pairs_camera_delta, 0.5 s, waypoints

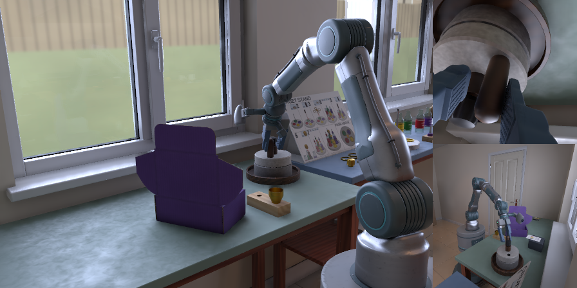R 188 9 1514, -5 71 71, -99 6 -12, 37. Base. Camera 516, -3 -97 -24

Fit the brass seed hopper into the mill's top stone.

position x=-6 y=-21 z=-74 rotation rx=-1.1 ry=-1.5 rz=-0.5 grip=+6 | base forward=+0 left=+0 turn_left=+0.0
